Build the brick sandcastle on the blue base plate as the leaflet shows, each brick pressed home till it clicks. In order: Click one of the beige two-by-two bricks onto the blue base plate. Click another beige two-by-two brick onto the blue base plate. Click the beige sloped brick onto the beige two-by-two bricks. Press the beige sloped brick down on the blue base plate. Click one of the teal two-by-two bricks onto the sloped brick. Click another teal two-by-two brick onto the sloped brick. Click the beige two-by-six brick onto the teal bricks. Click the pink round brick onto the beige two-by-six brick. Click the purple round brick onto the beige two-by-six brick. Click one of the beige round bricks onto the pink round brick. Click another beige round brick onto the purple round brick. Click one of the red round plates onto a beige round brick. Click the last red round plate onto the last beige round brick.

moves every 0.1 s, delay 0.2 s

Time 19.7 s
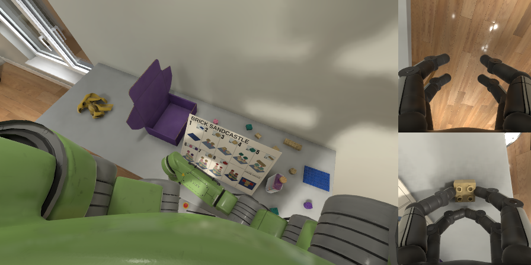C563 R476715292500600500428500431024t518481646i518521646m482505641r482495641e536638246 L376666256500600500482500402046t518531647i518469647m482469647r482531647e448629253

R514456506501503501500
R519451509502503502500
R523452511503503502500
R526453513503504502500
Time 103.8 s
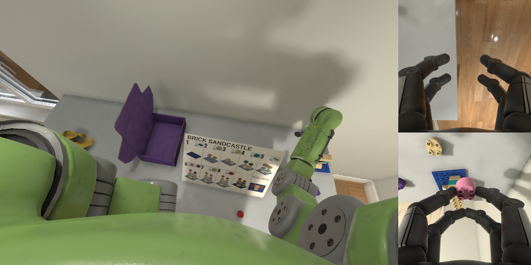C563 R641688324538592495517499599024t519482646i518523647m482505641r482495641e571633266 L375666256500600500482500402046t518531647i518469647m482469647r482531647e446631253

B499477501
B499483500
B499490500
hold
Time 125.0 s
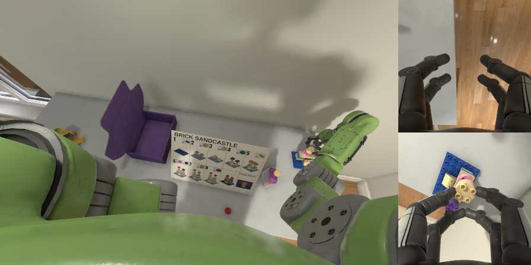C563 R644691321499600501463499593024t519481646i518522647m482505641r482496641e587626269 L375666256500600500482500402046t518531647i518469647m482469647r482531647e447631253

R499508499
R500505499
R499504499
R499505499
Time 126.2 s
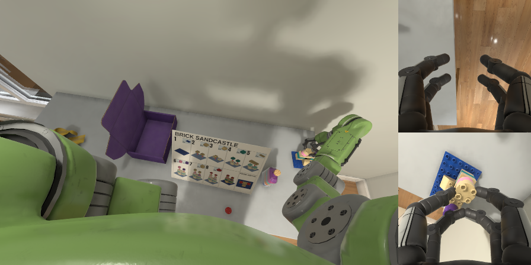C563 R645696322499600501462498593024t519482646i518522646m482505641r482496641e589626270 L376667257500600500482500402046t518531647i518469647m482469647r482531647e448631254

R499500499500500500500t500509497i500486496m500491496r500509496
R499500499t500499500i500499500m500500501r500500501
R499500499t500499500i500501500m500501500r500499500
Rt500499499i500501499m500501499r500499499
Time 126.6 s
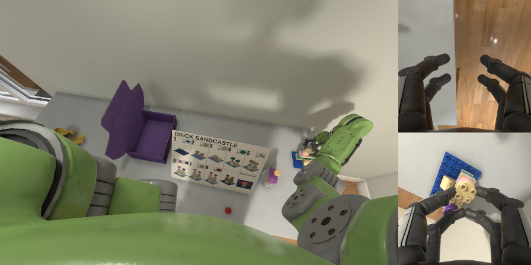C563 R643696321499600501462498592026t519481646i518522647m482506642r482495642e587626269 L375666256500600500482500402046t518531647i518469647m482469647r482531647e447631253

R499500499t500499500i500501500m500502499r500499499
Rt500495500i500505500m500508501r500492501
Rt500488500i500511500m500518503r500481503
Ri500509500m500519504r500480504
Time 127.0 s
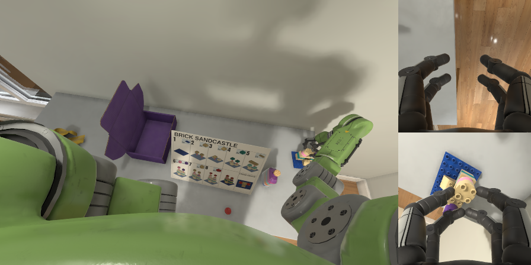C563 R643696321499600501462499592030t519478646i518525647m482508642r482493642e587626269 L375666256500600500482500402046t518531647i518469647m482469647r482531647e447631253

Rt500495500i500504500m500515503r500484503
Ri500499500m500509502r500491502
hold
R500497499i500498500r500497500
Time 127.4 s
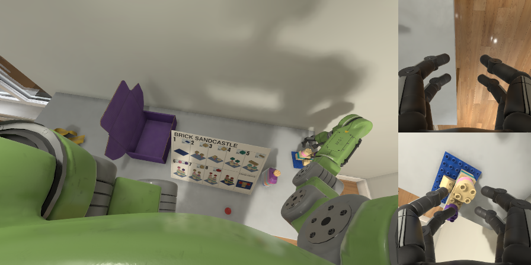C563 R643696321499600501462499592049t519468646i518533647m482527646r482473646e587627269 L375666256500600500482500402046t518531647i518469647m482469647r482531647e447631253

R500489499
R498480500500499499500r500499500
R489475502500498500500
R477475505500497500500
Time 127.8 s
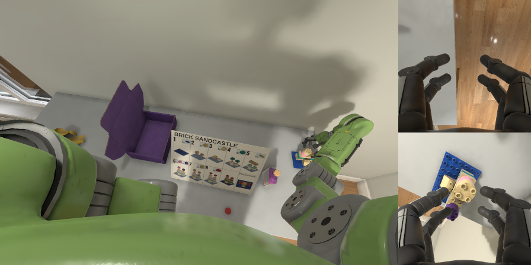C563 R643693321499600501462498592046t519469646i518531647m482530647r482469646e586626268 L375666256500600500482500402046t518531647i518469647m482469647r482531647e447631253

R464480509500495501500
R453487512499492501500
R448493514499490501500
R447496515499488502500
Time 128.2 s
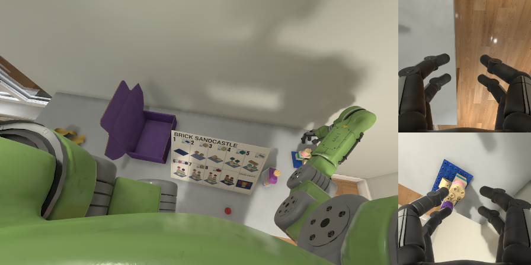C563 R632684324499600502456498590046t519469646i518531647m482530647r482469646e578628267 L375666256500600500482500402046t518531647i518469647m482469647r482531647e447631253

R447498514499486502500
R448500514499484501500
R448503514499482501500
R448504514499480501500
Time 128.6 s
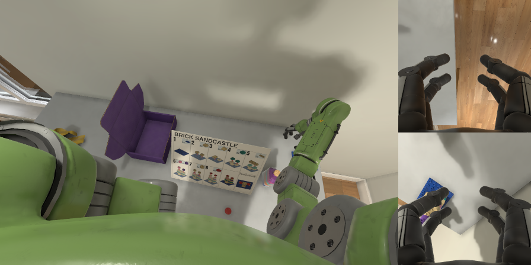C563 R610682330498600500440499580046t519469646i518531647m482530647r482469646e569631266 L375666256500600500482500402046t518531647i518469647m482469647r482531647e447631253

R448504514500479501500
R448503513500479501500
R448503512501480501500
R448503511501482500500
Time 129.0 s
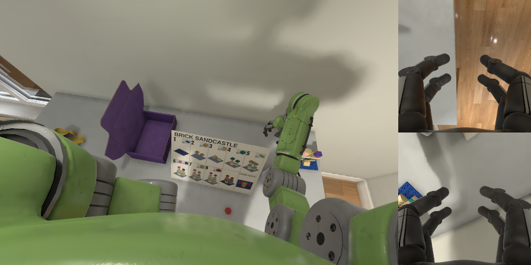C563 R588684337499600498420500559046t519469646i518531647m482530647r482469646e561632267 L375666256500600500482500402046t518531647i518469647m482469647r482531647e447631253

R448503510501484500500
R448503509501485500500
R447503508502488500500
R448504507502490501500
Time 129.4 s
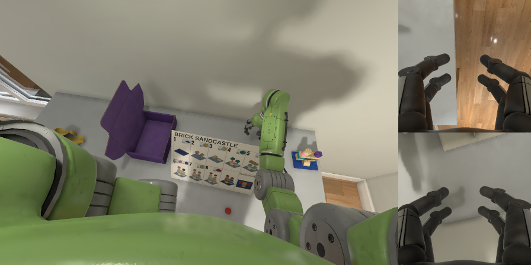C563 R566685342500600499407500537046t519469646i518531647m482530647r482469646e554633268 L375666256500600500482500402046t518531647i518469647m482469647r482531647e447631253

R452503505501493501500
R458503504501495501500
R469502503501496501500
R480501502
